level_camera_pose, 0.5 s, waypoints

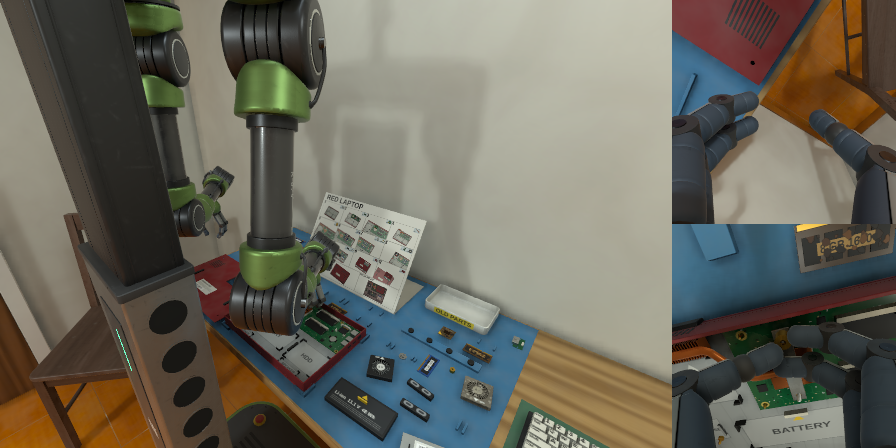R -84 627 783, 0 100 -1, 64 -1 -77, 0, tips 0 -9 127, 12 11 132, -12 -2 127. L -488 544 1121, 0 100 0, -98 0 21, 42, tips 0 30 146, 12 -29 146, -12 -29 147. Base. Camera 652, 0 41 91, 100 0 0
R479657446500600499564499423000t500500500i500500500m500500500 L378636530500600500402500521042t500500500i500500500m500500500 B500500500

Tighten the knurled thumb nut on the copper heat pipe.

R479657446500600500515500401000t500516488i500479485m500493493 L378636530500600500402500521043i500499500m500499500 B500501500
